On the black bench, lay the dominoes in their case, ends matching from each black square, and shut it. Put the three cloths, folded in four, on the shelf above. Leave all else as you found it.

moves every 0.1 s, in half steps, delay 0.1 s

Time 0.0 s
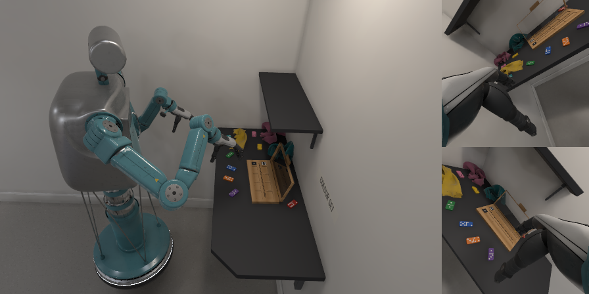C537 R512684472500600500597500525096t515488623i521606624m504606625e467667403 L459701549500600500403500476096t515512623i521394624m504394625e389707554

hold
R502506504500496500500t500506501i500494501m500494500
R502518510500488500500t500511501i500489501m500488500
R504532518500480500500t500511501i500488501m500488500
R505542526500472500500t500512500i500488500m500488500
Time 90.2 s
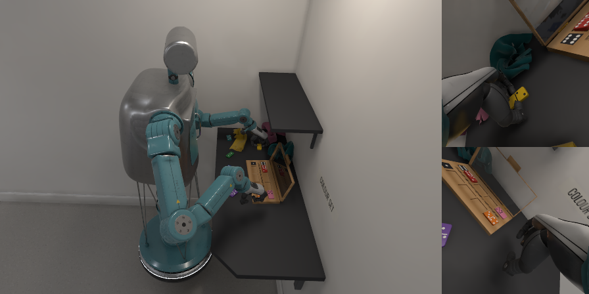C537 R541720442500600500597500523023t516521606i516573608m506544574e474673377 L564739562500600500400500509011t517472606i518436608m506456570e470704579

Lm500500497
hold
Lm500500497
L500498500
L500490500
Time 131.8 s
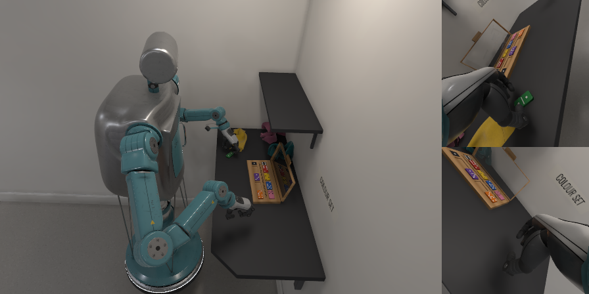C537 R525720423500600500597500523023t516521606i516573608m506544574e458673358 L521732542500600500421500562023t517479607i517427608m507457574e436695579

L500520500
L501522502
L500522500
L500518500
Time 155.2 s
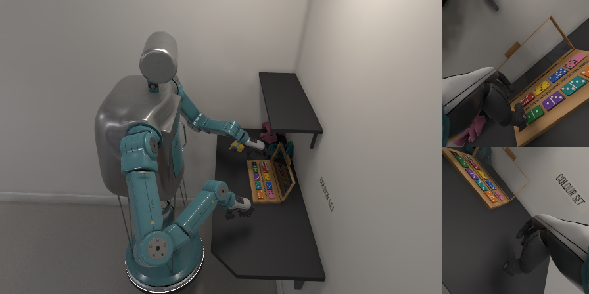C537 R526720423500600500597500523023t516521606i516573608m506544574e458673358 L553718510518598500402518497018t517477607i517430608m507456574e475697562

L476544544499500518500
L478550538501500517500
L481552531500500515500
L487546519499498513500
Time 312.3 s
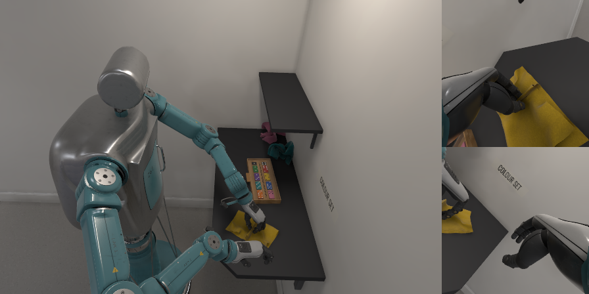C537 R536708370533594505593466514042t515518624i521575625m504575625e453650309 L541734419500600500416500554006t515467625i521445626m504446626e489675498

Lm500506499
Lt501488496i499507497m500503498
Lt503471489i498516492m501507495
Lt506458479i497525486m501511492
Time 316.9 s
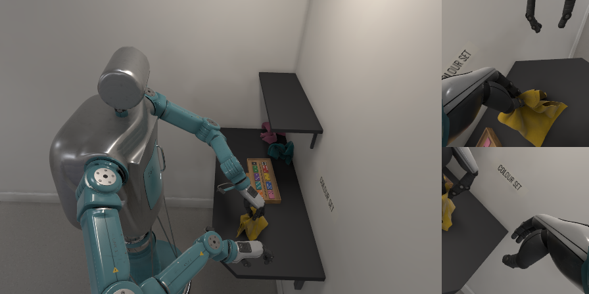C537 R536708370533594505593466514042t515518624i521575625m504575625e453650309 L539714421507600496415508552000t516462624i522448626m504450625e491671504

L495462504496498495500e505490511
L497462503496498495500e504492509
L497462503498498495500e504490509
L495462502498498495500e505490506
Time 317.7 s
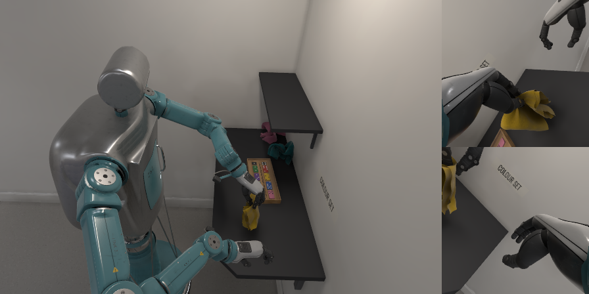C537 R536708370533594505593466514042t515518624i521575625m504575625e453650309 L538699422514599492414516548000t516462624i522448626m504450625e493667509

hold
hold
hold
hold
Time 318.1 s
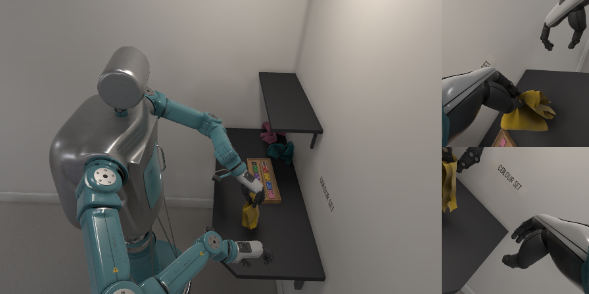C537 R536708370533594505593466514042t515518624i521575625m504575625e453650309 L538698422514599492414516548000t516462624i522448626m504450625e493667509

hold
L500500500499500498500
hold
hold
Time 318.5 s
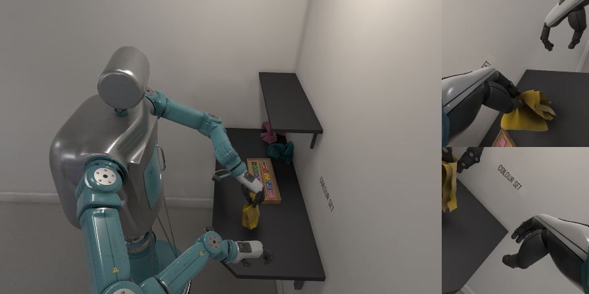C537 R536708370533594505593466514042t515518624i521575625m504575625e453650309 L538698422515599492414517548000t516462624i522448626m504450625e493667509

hold
hold
hold
hold
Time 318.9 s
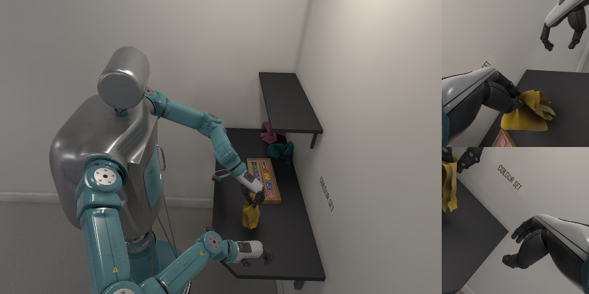C537 R536708370533594505593466514042t515518624i521575625m504575625e453650309 L538698422515598491414517548000t516462624i522448626m504450625e493667509

hold
L500486504499498498500
L499472512498496496500
L496456520497494493500
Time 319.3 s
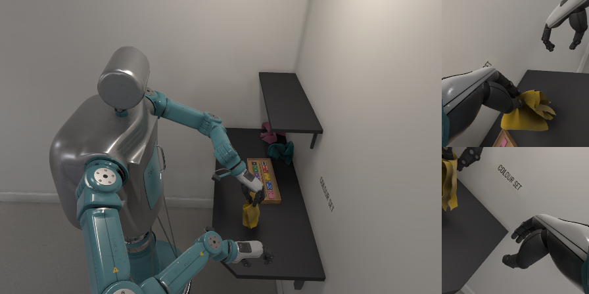C537 R536708370533594505593466514042t515518624i521575625m504575625e453650309 L538696423516598491414518547000t516462624i522448626m504450625e493667509

L495446524496492491500
L494440527496492491500
L494440527496492491500
L494440525496492491500e506478519
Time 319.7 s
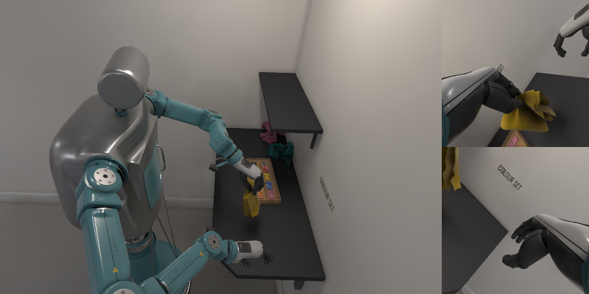C537 R536708370533594505593466514042t515518624i521575625m504575625e453650309 L537684428523597489413525542000t516462624i522448626m504450625e493664513

L496440526496490491500e507476516
L496440526496490491500e507476515
L496442526496492491500
L496444530496492491500
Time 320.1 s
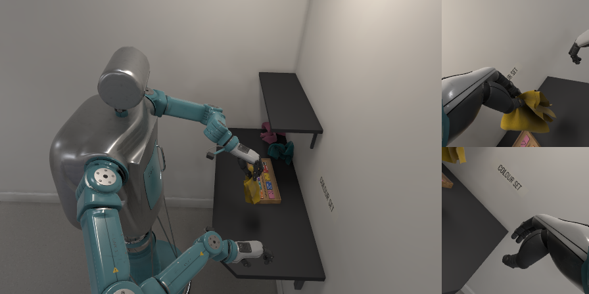C537 R536708370533594505593466514042t515518624i521575625m504575625e453650309 L536671434530594488412533535000t516462624i522448626m504450625e494659517

L496446535498492490500
L497450538499490492500
L497456543498490495500
L500458548498492495500
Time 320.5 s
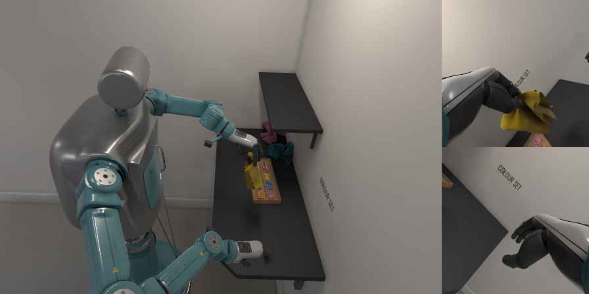C537 R536708370533594505593466514042t515518624i521575625m504575625e453650309 L536660441537592488412539528000t516462624i522448626m504450625e494655521

L501460550499492494500
L501460552500492496500
L501462552500492496500e490474537
L501462552499490494500
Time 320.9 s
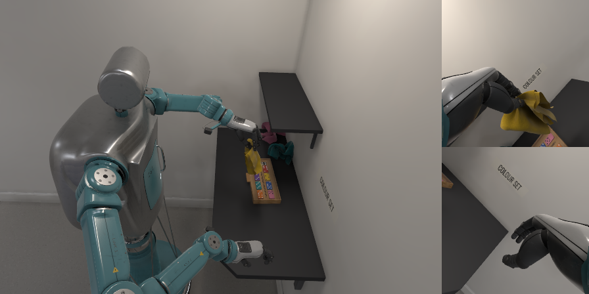C537 R536708370533594505593466514042t515518624i521575625m504575625e453650309 L536651452541590489412543523000t516462624i522448626m504450625e493652528

L500460553499490494500
L500460553498492496500
L501460552498492496500
L501462552500490496500
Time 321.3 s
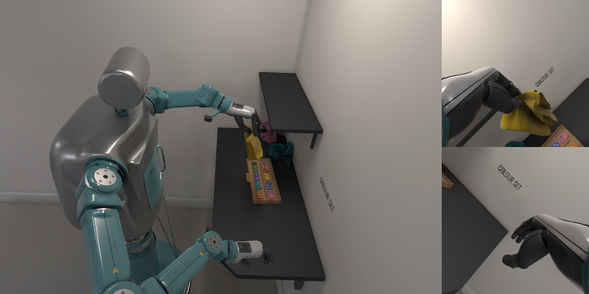C537 R536708370533594505593466514042t515518624i521575625m504575625e453650309 L536643464545589491413546517000t516462624i522448626m504450625e490647536

L501462552499490494500
L501464552499492494500
L505468555500492496500
L508474558499490498500
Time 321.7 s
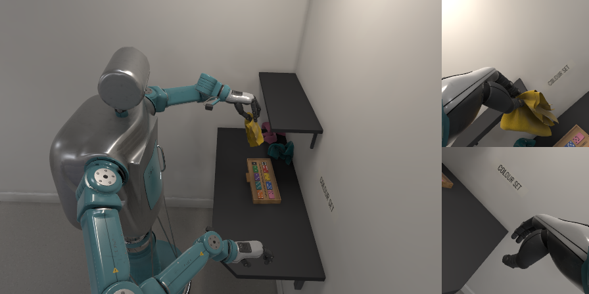C537 R536708370533594505593466514042t515518624i521575625m504575625e453650309 L537635475550587494414550511000t516462624i522448626m504450625e486644543

L511478559500490500500e471486537
L512484560500490500500
L514486560500490500500
L513490549500492500500
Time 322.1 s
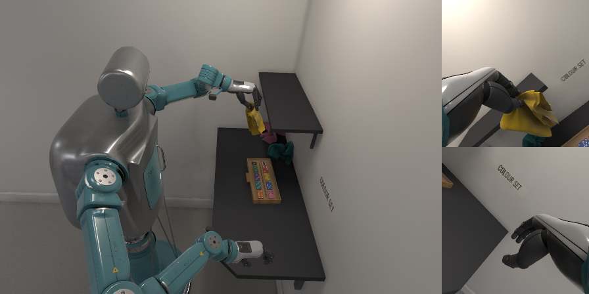C537 R536708370533594505593466514042t515518624i521575625m504575625e453650309 L539630488550586497414550504000t516462624i522448626m504450625e480641550

L508492533
L504496518
hold
hold
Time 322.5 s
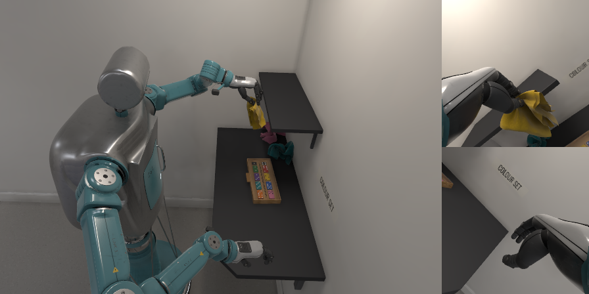C537 R536708370533594505593466514042t515518624i521575625m504575625e453650309 L541629495550586499414550502000t516462624i522448626m504450625e476640554

hold
hold
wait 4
L506502499
L515504500500498504500
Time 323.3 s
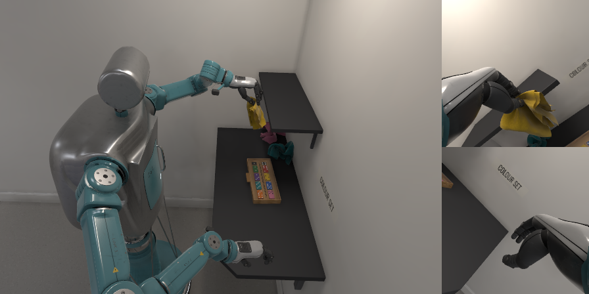C537 R536708370533594505593466514042t515518624i521575625m504575625e453650309 L541629495550586499414550502000t516462624i522448626m504450625e476640554

L524504500499498507500
L529504500500500509500
L530506498500500509500
L532508499501500508500
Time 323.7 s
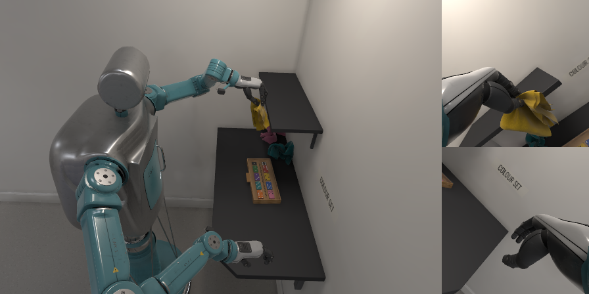C537 R536708370533594505593466514042t515518624i521575625m504575625e453650309 L546630495545589499411545502000t516462624i522448626m504450625e478640552

L532508499501500508500
L532506499500500509500
L532506499500500509500
L530506500500500509500
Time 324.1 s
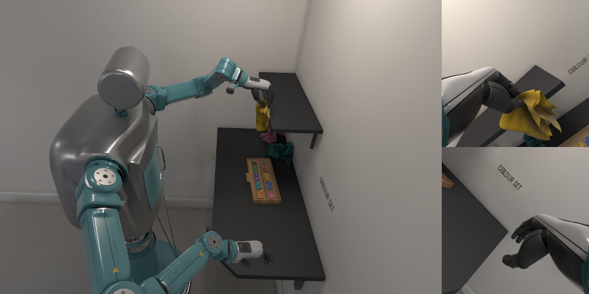C537 R536708370533594505593466514042t515518624i521575625m504575625e453650309 L552632494539592499408539502000t516462624i522448626m504450625e482640548

L530506500500500509500
L532506499501500508500
L532506499501500508500
L530508500500500509500
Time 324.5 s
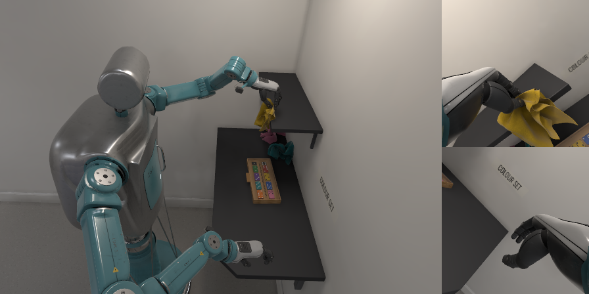C537 R536708370533594505593466514042t515518624i521575625m504575625e453650309 L559633494533594500406533502000t516462624i522448626m504450625e486639544

L530508500500500511500
L532506499500500511500
L532504499500500511500
L532506499500500509500
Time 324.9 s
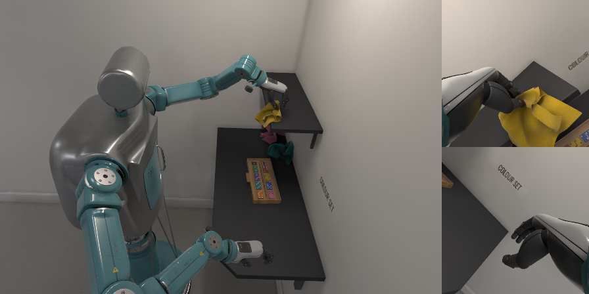C537 R536708370533594505593466514042t515518624i521575625m504575625e453650309 L566635494525597499403525502000t516462624i522448626m504450625e489637539

L532506499500500509500
L532508499500500511500
L532506499500500511500
L532506499501498508500
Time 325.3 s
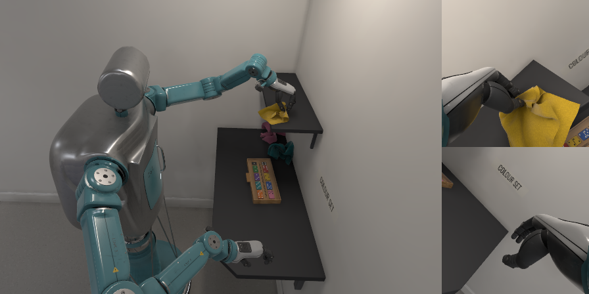C537 R536708370533594505593466514042t515518624i521575625m504575625e453650309 L572636494517599499401517502000t516462624i522448626m504450625e493634534

L531506501501498508500
L531506501501500506500
L530506500501500506500
L530504498501500506500
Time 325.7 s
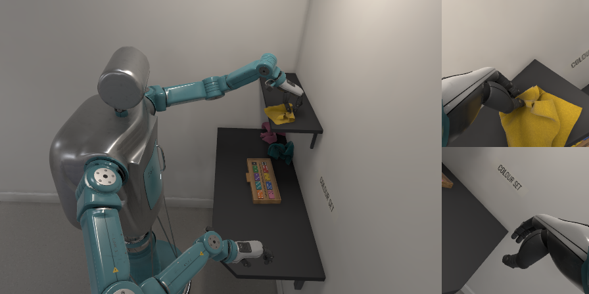C537 R536708370533594505593466514042t515518624i521575625m504575625e453650309 L579638494511599500401511502000t516462624i522448626m504450625e496631527

L526504499500500504500
L518504501499500503500
L509502500
hold
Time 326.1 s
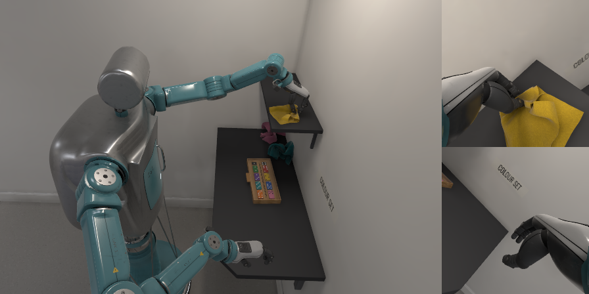C537 R536708370533594505593466514042t515518624i521575625m504575625e453650309 L583639494507600500400507502000t516462624i522448626m504450625e498628521

hold
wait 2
L504502500
L509502500
L511502500
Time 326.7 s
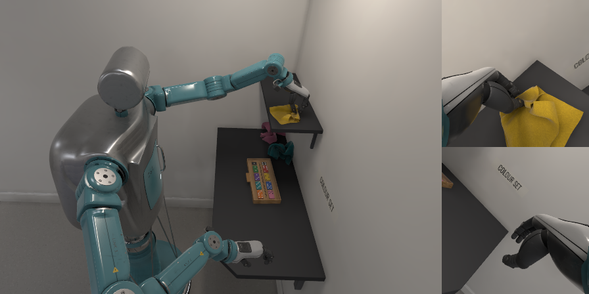C537 R536708370533594505593466514042t515518624i521575625m504575625e453650309 L584639494507600500400507502000t516462624i522448626m504450625e498628521

L511500500t505460478i496529484
L506500499t503470485i497520489m500507495
Lt501491496i499503497m500496499
Lt500506500i500488500m500488500
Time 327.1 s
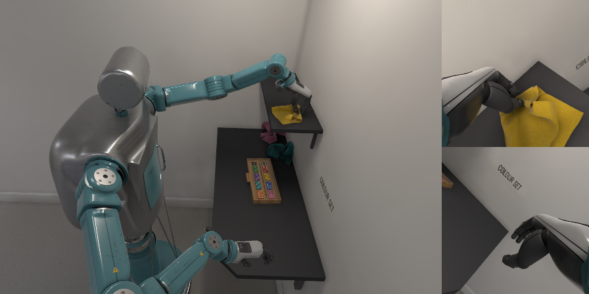C537 R536708370533594505593466514042t515518624i521575625m504575625e453650309 L586639494507600500400507502000t516461624i522448626m504450625e499627519

Lt499510500i499489499m501488500
Lt499512501i499490499m500489500
Lt499507501i500496500m500496501
Lt500501501
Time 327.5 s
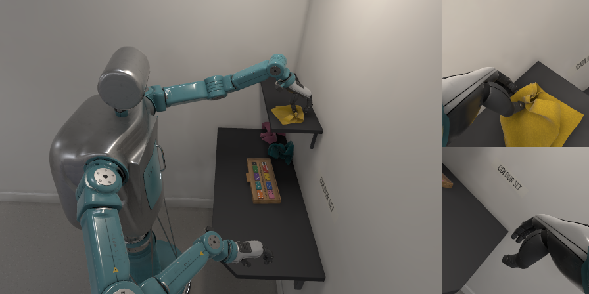C537 R536708370533594505593466514042t515518624i521575625m504575625e453650309 L586639493507600500400507502017t515469624i521437625m504437625e499627519

L502500499t500497500i500499500m500499500
L506496499t501491498i500504499m500502499
L511494500t501487496i499507498m500504498
L517490499501500497500t501490497m500503499
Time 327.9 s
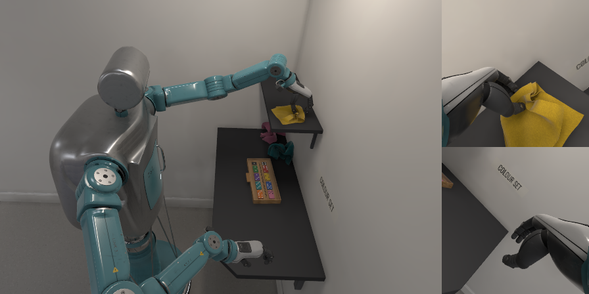C537 R536708370533594505593466514042t515518624i521575625m504575625e453650309 L586638493507600500400507502017t515468624i521436625m504435625e499626518

L522486499501500493500t500506502i500498501m500500501
L520482500500500489500t499510503
L513480501500500489500t499510503
L504476500500500489500
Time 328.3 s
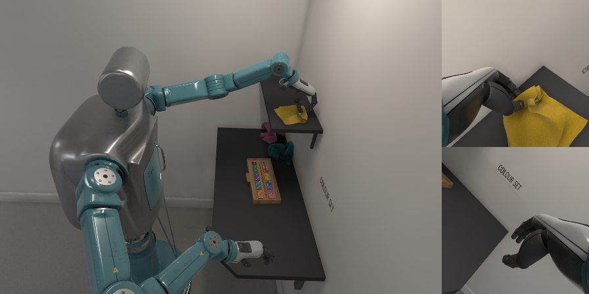C537 R536708370533594505593466514042t515518624i521575625m504575625e453650309 L590636493512599500401512502013t515466624i521438625m504437625e500624515

L497472499500500491500t500501500
L494472501501500493500
L489472500499500494500e493494519
L486476502499500494500
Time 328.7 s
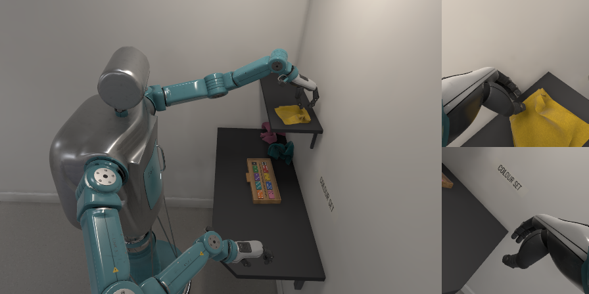C537 R536708370533594505593466514042t515518624i521575625m504575625e453650309 L591630493518598500402518502018t515470625i521437625m504437625e499623517

L480482505499500494500
L475486503499500494500
L472488502500500496500
L473488503500500496500
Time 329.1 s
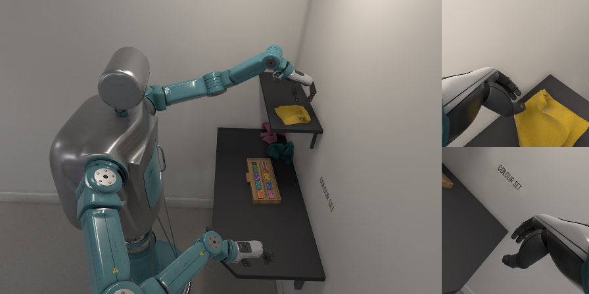C537 R536708370533594505593466514042t515518624i521575625m504575625e453650309 L587626494523597500403523502017t515469624i521437625m504437625e498624523

L473490503500500496500
L473490503500500496500
L471488504500500496500
L470488502500500496500
